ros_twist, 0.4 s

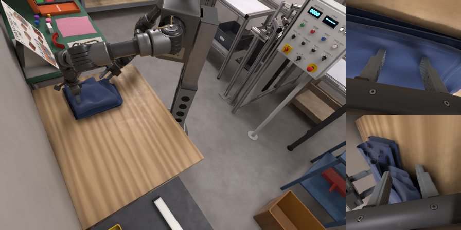R 460 92 42, 62 54 -57, -43 -38 -82, 42. L 563 292 53, 0 0 -100, 63 -78 0, 60. Base. Camera 99 1072 1048, -10 -61 -79, -98 -7 18

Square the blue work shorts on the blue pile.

right_twist: {linear: {x: 0.002, y: 0.003, z: 0.000}, angular: {x: 0.00, y: 0.00, z: 0.00}}
right_gripper: {position: 0.042}
left_twist: {linear: {x: 0.001, y: 0.000, z: -0.002}, angular: {x: 0.00, y: 0.00, z: 0.00}}
left_gripper: {position: 0.060}
cmd_vel: {linear: {x: 0.000, y: 0.000}, angular: {z: 0.000}}
